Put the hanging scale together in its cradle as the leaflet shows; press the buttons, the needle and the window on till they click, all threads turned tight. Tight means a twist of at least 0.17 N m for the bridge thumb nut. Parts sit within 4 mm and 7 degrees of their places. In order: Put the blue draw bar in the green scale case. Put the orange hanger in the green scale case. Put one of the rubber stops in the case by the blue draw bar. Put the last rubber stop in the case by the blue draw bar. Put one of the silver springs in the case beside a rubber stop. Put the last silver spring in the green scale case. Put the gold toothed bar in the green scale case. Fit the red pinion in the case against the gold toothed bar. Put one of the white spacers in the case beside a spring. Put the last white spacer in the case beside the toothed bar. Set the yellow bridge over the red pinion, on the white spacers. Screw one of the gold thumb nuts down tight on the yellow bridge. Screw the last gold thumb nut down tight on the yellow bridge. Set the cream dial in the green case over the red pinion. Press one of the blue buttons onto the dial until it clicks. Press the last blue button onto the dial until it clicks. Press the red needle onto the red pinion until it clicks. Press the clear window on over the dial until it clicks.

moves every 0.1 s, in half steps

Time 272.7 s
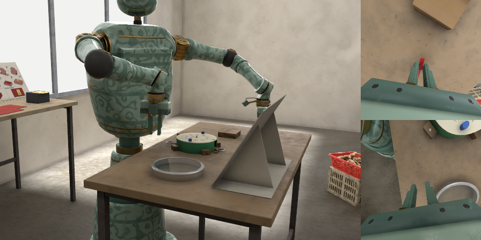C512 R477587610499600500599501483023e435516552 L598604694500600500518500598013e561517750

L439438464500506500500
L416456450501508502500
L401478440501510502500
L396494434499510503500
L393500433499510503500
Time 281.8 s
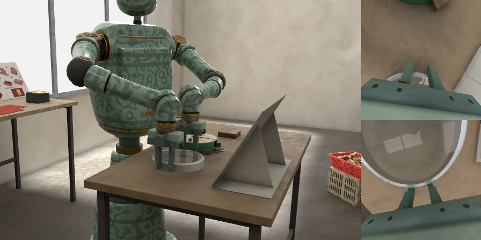C512 R490600546499600498591500459034e422521549 L509600591501600501591500459034e538539657

R519448563e510468497 L504442537
R522458580 L506454552
R526472594 L509470567
R527486600 L512482574
R527492605 L514490578
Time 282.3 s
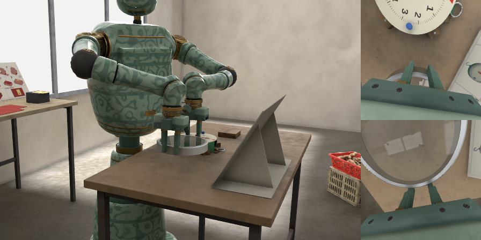C512 R495591562499600498591500459034e426516549 L513591607501600500591499459034e551535669

R527496605503500498500 L515494580
R527498607 L513496581
R527498605 L513494581
R527498605 L513494581e530504573
R526498606 L512496579
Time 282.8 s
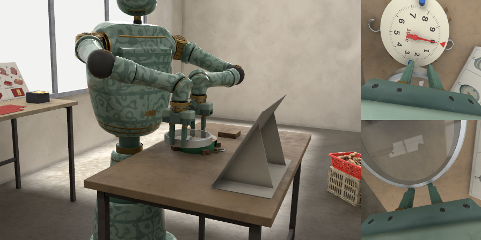C512 R500591586499600498591500459034e439516553 L519590630501600500592499460034e562534689

R526498603 L512496579
R526496603 L512496579
R524496600 L512496574
R523496593 L510496568
R521498583503502498500 L507496559
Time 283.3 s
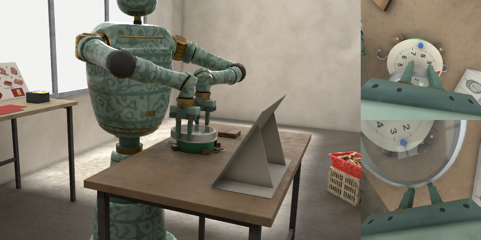C512 R505591608499600499592500460034e453517561 L524591652501600501592499460034e566533711

R519498575 L505496551
R517496567 L504496542
R515496561 L503496536
R515496552 L500496528
R512496544503502498500 L498496520
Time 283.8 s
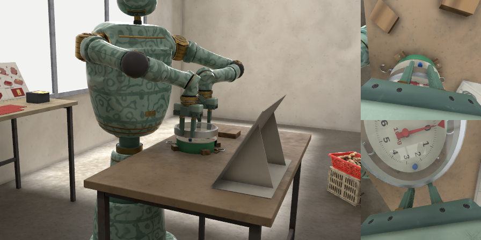C512 R509591621499600498592500460034e462517569 L527591665501600501592500460034e566530725

R510496536 L496496509
R507496528 L495496503
hold
R506496518
hold
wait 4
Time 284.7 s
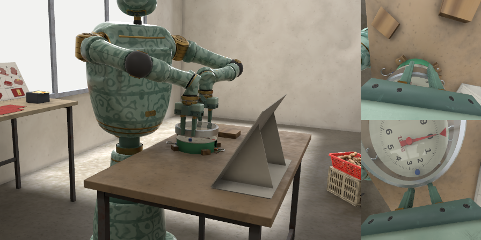C512 R509591624499600498592500461034e464517571 L528591669501600501592500460034e566529729

R507504516 L493504488
R509514518 L493514488
R508520521 L493518488
R507520519 L492518486
R505516520 L492516486
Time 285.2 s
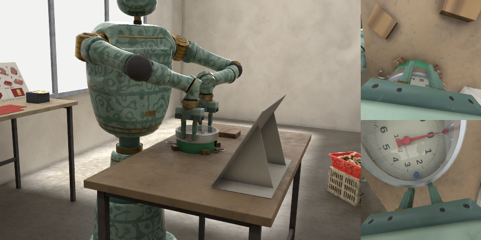C512 R510595624499600498592500461034e465520572 L528595669501600502592500461034e565532729

R505512520 L490512487
R505510520 L490510487
R504510519 L489508486
R506510518 L489508486
R507508519 L490508487
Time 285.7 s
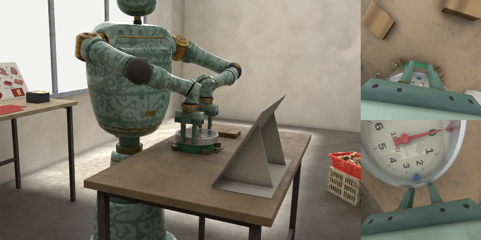C512 R510599624499600498592500461034e464523572 L528599669501600502592499460034e564533730

R507508519 L492508486
R507512519 L492510486
R506512518
R506512518 L491508485
hold
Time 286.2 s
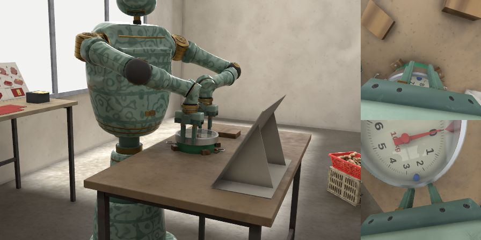C512 R510600624499600499592500461034e464523572 L528599669502600501592499460034e564534730

hold
R505502513 L494502490
R502498508 L495498496
R500496500 L498496504
R496492493 L502492511
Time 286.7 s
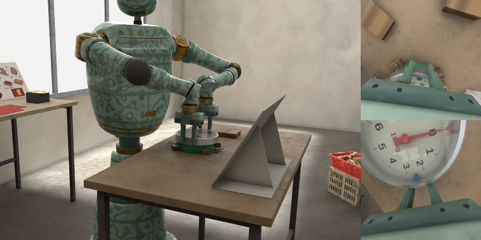C512 R510600624500600500592500460034e464523572 L528599669500600500592500460034e564534731

R495480487 L504482514
R496468489 L503470512
R499450494 L501450506
R499436498 L501440502
R498436501 L500456500
